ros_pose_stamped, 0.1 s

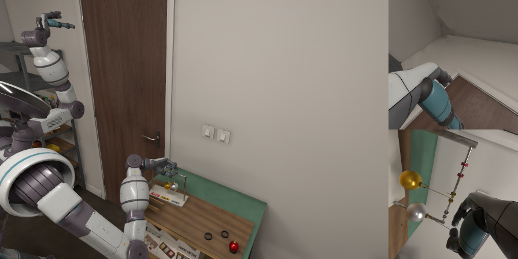R 665 -364 241, 24 -94 -23, 97 24 2, 0, tips 25 42 133, 28 70 136, 9 55 82. L 591 453 985, 99 -5 12, 0 -92 -40, 119, tips 21 14 152, 30 -130 154, 6 -130 154. Base. Camera -165 -983 1016, 76 48 -43, 56 -82 7
right_pose: {position: {x: 0.6648, y: -0.3639, z: 0.2410}, orientation: {x: 0.490, y: 0.614, z: -0.376, w: 0.492}}
right_gripper: {position: 0.0000}
right_thumb: {thumb_x: 0.0251, thumb_y: 0.0421, thumb_z: 0.1326}
right_index: {index_x: 0.0277, index_y: 0.0699, index_z: 0.1356}
right_middle: {middle_x: 0.0089, middle_y: 0.0553, middle_z: 0.0821}
left_pose: {position: {x: 0.5913, y: 0.4533, z: 0.9853}, orientation: {x: -0.644, y: 0.154, z: -0.737, w: 0.136}}
left_gripper: {position: 0.1190}
left_thumb: {thumb_x: 0.0214, thumb_y: 0.0136, thumb_z: 0.1519}
left_index: {index_x: 0.0299, index_y: -0.1297, index_z: 0.1536}
left_middle: {middle_x: 0.0058, middle_y: -0.1302, middle_z: 0.1545}
base: {forward: 0.0000, left: 0.0000, turn_left: 0.000}

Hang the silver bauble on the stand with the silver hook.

right_pose: {position: {x: 0.6662, y: -0.3641, z: 0.2405}, orientation: {x: 0.489, y: 0.614, z: -0.376, w: 0.492}}
right_thumb: {thumb_x: 0.0241, thumb_y: 0.0441, thumb_z: 0.1326}
right_index: {index_x: 0.0277, index_y: 0.0659, index_z: 0.1336}
right_middle: {middle_x: 0.0089, middle_y: 0.0553, middle_z: 0.0820}
left_pose: {position: {x: 0.5908, y: 0.4532, z: 0.9856}, orientation: {x: -0.644, y: 0.154, z: -0.737, w: 0.136}}
left_thumb: {thumb_x: 0.0213, thumb_y: 0.0135, thumb_z: 0.1519}
left_index: {index_x: 0.0299, index_y: -0.1295, index_z: 0.1536}
left_middle: {middle_x: 0.0058, middle_y: -0.1300, middle_z: 0.1545}
base: {forward: -0.0002, left: -0.0001, turn_left: 0.000}
